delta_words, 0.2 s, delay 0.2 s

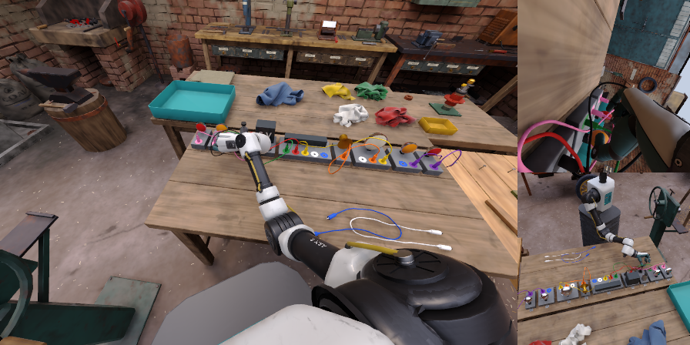R -138 522 598, -27 47 84, -95 2 -31, 28, tips 16 17 107, 16 76 107, 6 43 75, -10 40 66, -21 39 59. Base. Camera 1390, 2 78 63, 100 -3 0

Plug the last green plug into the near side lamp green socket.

R right 11 up 6 near 34t500499499i500500500m500500500r500500500l500499500 B500500500
